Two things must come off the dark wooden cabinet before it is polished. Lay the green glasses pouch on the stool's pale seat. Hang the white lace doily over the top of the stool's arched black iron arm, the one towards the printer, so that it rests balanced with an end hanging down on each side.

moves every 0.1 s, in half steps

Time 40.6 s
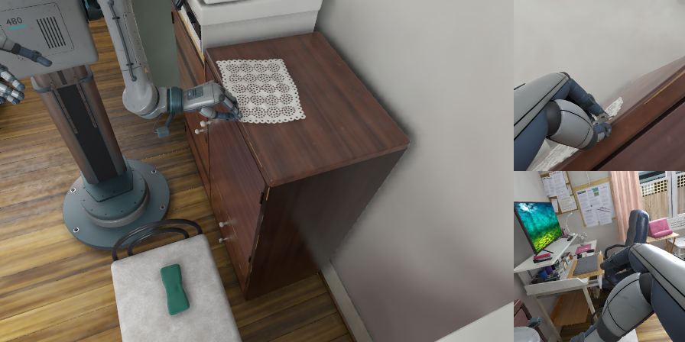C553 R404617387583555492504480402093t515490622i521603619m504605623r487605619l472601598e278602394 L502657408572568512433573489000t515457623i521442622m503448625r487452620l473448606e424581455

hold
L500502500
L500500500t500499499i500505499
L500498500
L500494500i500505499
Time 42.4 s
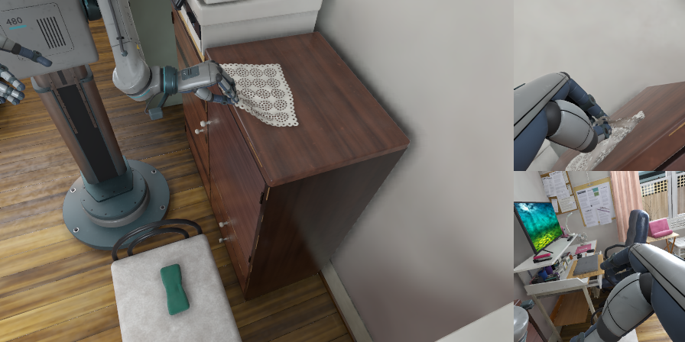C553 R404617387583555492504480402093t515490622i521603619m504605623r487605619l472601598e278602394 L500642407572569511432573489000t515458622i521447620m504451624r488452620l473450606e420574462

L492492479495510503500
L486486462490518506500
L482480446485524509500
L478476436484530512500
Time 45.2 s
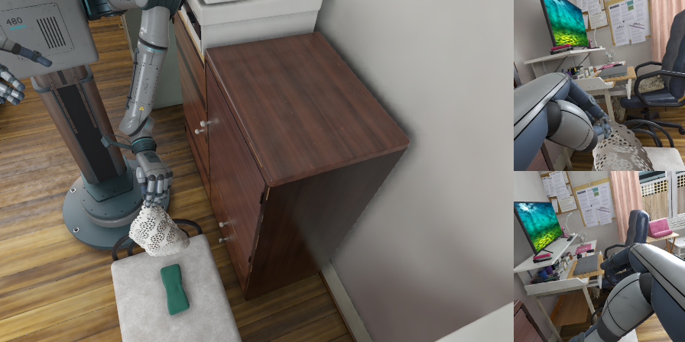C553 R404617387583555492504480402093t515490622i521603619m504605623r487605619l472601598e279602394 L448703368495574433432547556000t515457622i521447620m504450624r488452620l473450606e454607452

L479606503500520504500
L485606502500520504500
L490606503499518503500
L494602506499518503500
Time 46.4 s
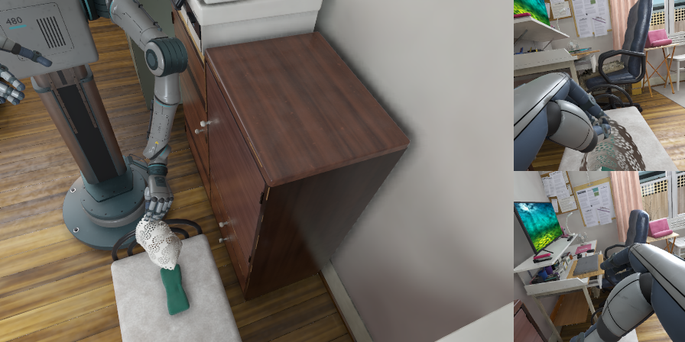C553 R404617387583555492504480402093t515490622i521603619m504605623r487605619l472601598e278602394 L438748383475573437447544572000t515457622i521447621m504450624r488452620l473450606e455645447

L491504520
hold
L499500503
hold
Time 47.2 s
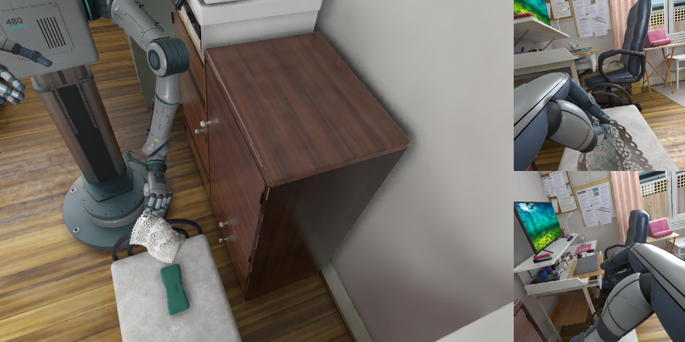C553 R404617387583555492504480402093t515490622i521603619m504605623r487605619l472601598e278602394 L436749386475573437447544572000t515457622i521447621m504450624r488452620l473450606e455645447

hold
hold
L497504507
L495508515
L490514527
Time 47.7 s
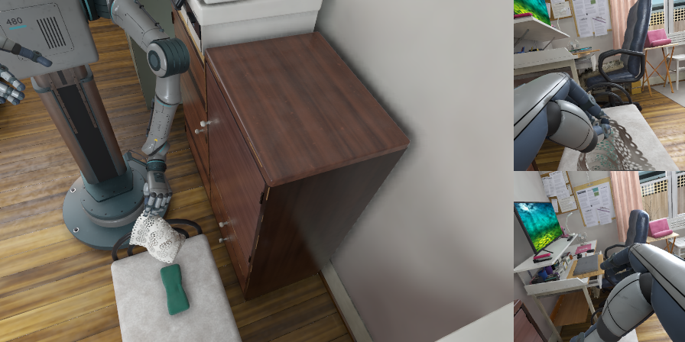C553 R404617387583555492504480402093t515490622i521603619m504605623r487605619l472601598e278602394 L436750387475573437447544572000t515457622i521447621m504450624r488452620l473450606e455646447

L486518539
L484522544
L483526545
L483528542
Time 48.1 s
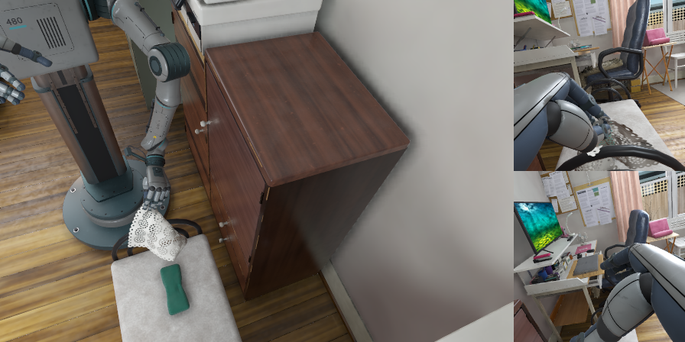C553 R404617387583555492504480402093t515490622i521603619m504605623r487605619l472601598e278602394 L433754396475573437447544572000t515457622i521447621m504450624r488452620l473450606e455651448

L484530540
L487534533
L489540528502500499500
L493544520
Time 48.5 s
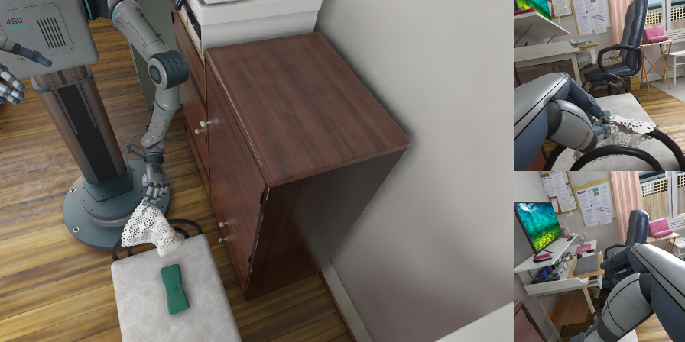C553 R404617387583555492504480402093t515490622i521603619m504605623r487605619l472601598e278602394 L430762404475574437447544572000t515457622i521447621m504450624r488453619l473450606e453658450

L495546515502500499500
L495546508503500498500
L496546505503500498500
L500544500503500498500
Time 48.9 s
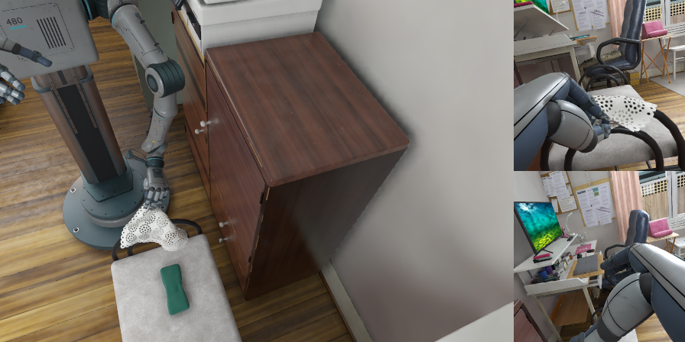C553 R404617387583555492504480402093t515490622i521603619m504605623r487605619l472601598e278602394 L429772406476575438447543573000t515457622i521447621m504450624r488453619l473450606e450667451

L503540493
L505538485503500498500
L506536483
L506532483503500501500
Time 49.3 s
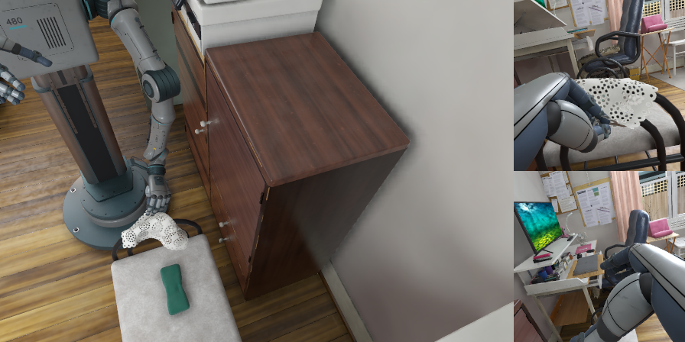C553 R404617387583555492504480402093t515490622i521603619m504605623r487605619l472601598e278602394 L430781404476576440448542574000t515457622i521447621m504450624r488453619l473450606e446674453

L505528485503500501500
L504518491
L501510495
L501504497
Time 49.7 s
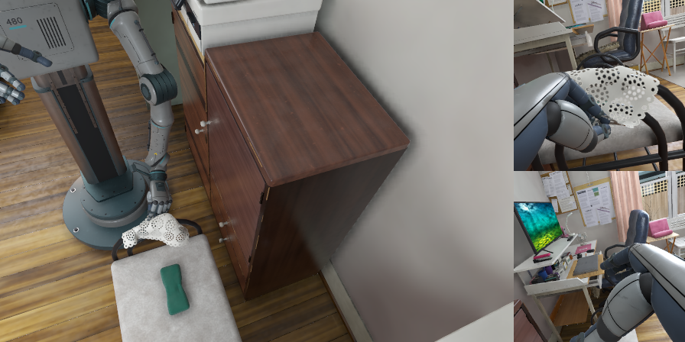C553 R404617387583555492504480402093t515490622i521603619m504605623r487605619l472601598e278602394 L431785401476577441448541575000t515457622i521447621m504450624r488453619l473450606e443677454

L500502500502500499500
hold
hold
hold
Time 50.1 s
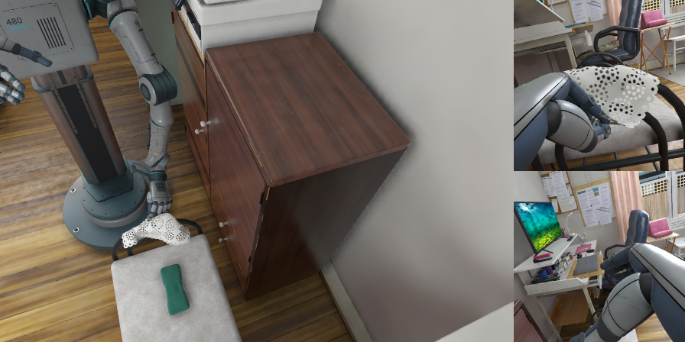C553 R404617387583555492504480402093t515490622i521603619m504605623r487605619l472601598e278602394 L431785401476577441448541575000t515457622i521447621m504450624r488453619l473450606e443677454

hold
hold
hold
hold
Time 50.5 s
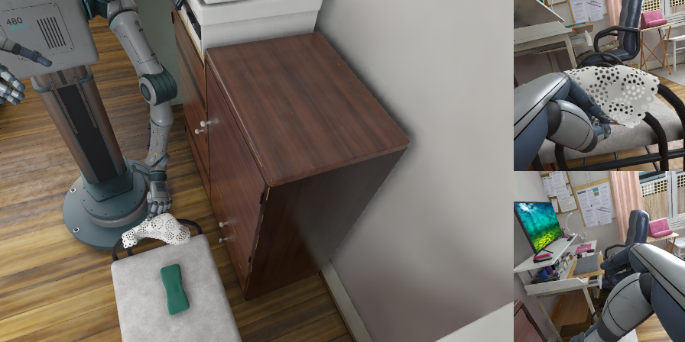C553 R404617387583555492504480402093t515490622i521603619m504605623r487605619l472601598e278602394 L431785401476577441448541575000t515457622i521447621m504450624r488453619l473450606e443677454

hold
hold
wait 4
Lt502488495i499505499m501503498r500497500l499498501
Lt501501498i500496501m500494500r499489501l498490502
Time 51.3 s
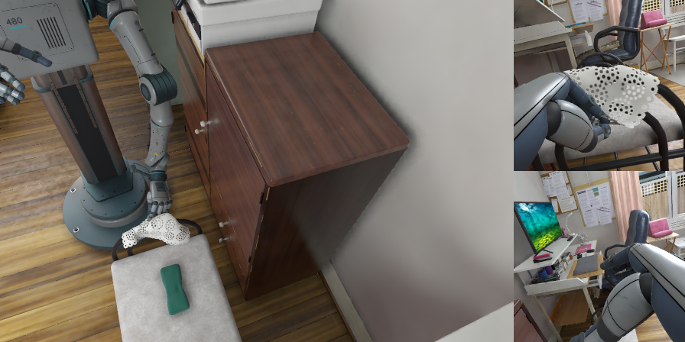C553 R404617387583555492504480402093t515490622i521603619m504605623r487605619l472601598e278602394 L431785401476577441448541575000t515457622i521446621m504449624r488451619l472448607e443677454

Lt500513500i500488502m500485499r500484501l499486502
Lt500516500i500488502m500486500r500484500l501487501
Lt500514501i500489501m500489499l501493500
Lt500506500i500495500m500494499r500494499l502497500
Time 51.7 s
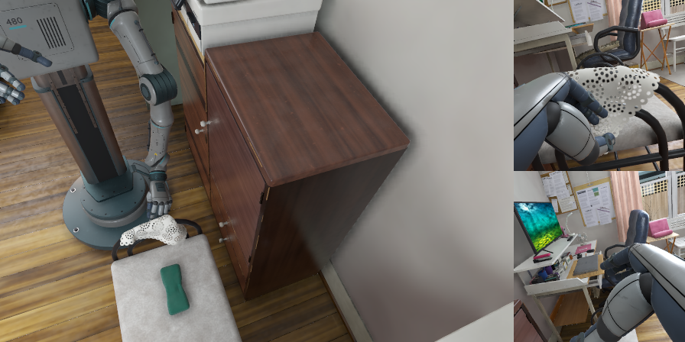C553 R404617387583555492504480402093t515490622i521603619m504605623r487605619l472601598e278602394 L431785401476577441448541575024t515472622i521433623m504434623r487433620l472434608e443677454

Ll500495500
Lm500499500
hold
hold
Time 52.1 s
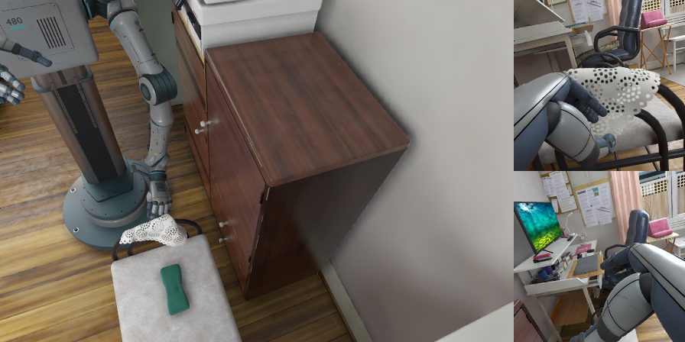C553 R404617387583555492504480402093t515490622i521603619m504605623r487605619l472601598e278602394 L431785401476577441448541575026t515473622i521432623m504432623r487431619l472429608e443677454

hold
hold
hold
hold
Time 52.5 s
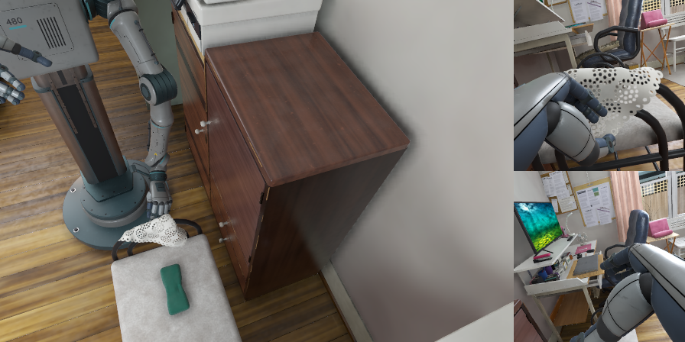C553 R404617387583555492504480402093t515490622i521603619m504605623r487605619l472601598e278602394 L431785401476577441448541575026t515473622i521432623m504432623r487431619l472429608e443677454

hold
L498500504t500509500i500491500m500490500r500491500l500491499
L497502511
L492504521498500501500m500493500
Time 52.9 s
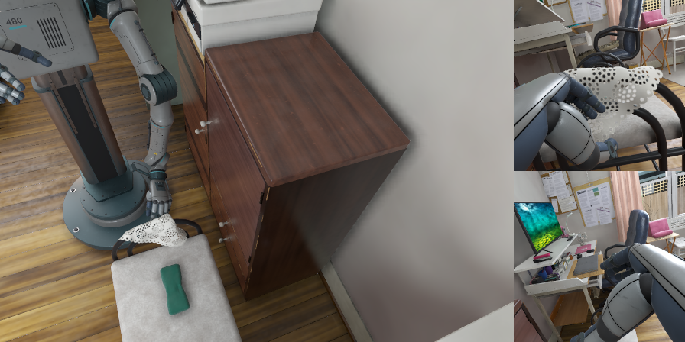C553 R404617387583555492504480402093t515490622i521603619m504605623r487605619l472601598e278602394 L430786403476577441448541575042t515480622i521424623m504423623r487423619l472422607e443677454

L488504530
L487498533496500500500
L486490536
L487478533497500502500
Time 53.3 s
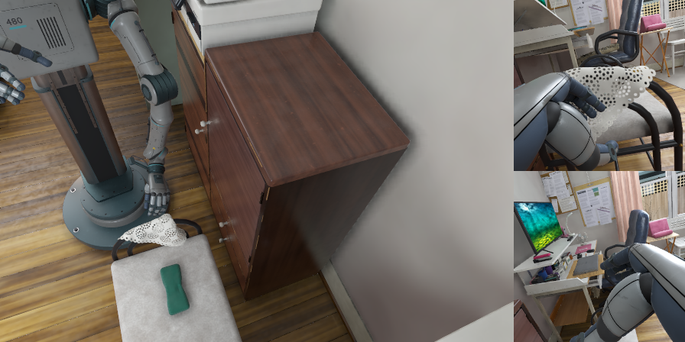C553 R404617387583555492504480402093t515490622i521603619m504605623r487605619l472601598e278602394 L427784410476576439448543574044t515482622i521423623m504423623r487422619l472421607e443678455

L491462528e522476498
L493446523497500502500e531462493
L492436521
L492432518498500501500
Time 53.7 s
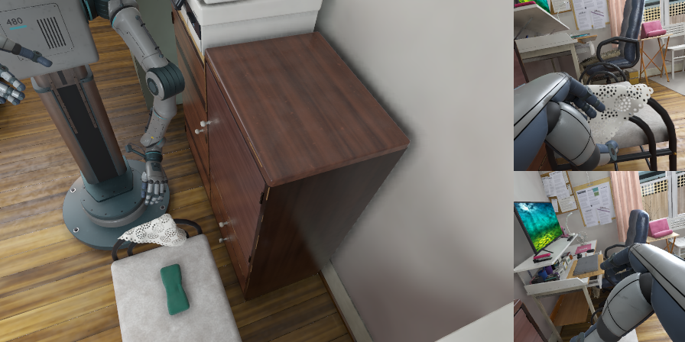C553 R404617387583555492504480402093t515490622i521603619m504605623r487605619l472601598e278602394 L425772416475574438447543573044t515482622i521423623m504423623r487422619l472421607e449671453

L495436515497500502500
L497454511
L497472507
hold
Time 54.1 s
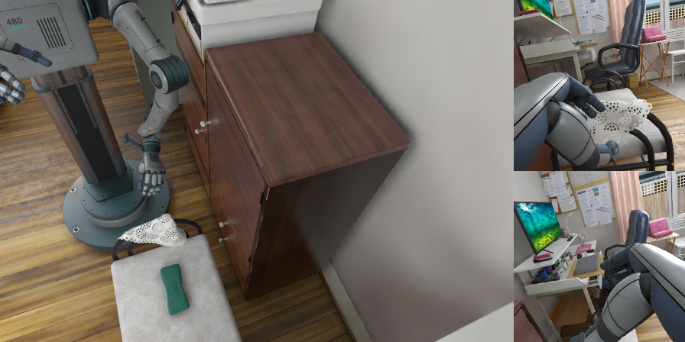C553 R404617387583555492504480402093t515490622i521603619m504605623r487605619l472601598e278602394 L424763418475573437447544572044t515482622i521423623m504423623r487422619l472421607e453663452

L500496500
L500500500
hold
hold
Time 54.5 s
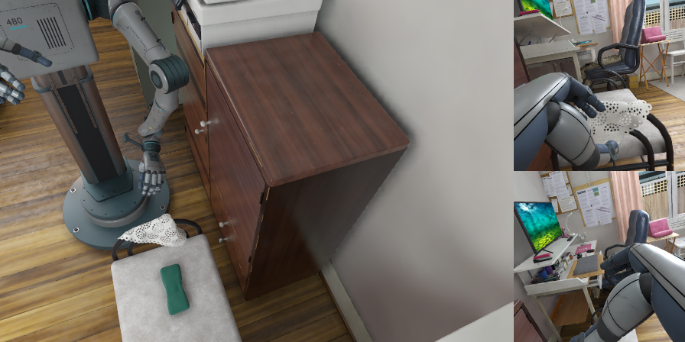C553 R404617387583555492504480402093t515490622i521603619m504605623r487605619l472601598e278602394 L424763418475573437447544572044t515482622i521423623m504423623r487422619l472421607e453663452

hold
hold
hold
hold
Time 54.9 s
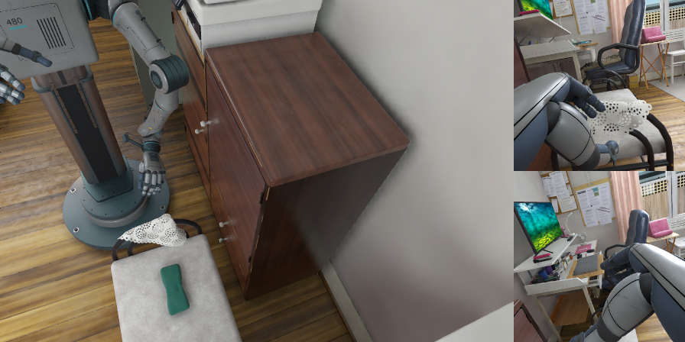C553 R404617387583555492504480402093t515490622i521603619m504605623r487605619l472601598e278602394 L424763418475573437447544572044t515482622i521423623m504423623r487422619l472421607e453663452

done
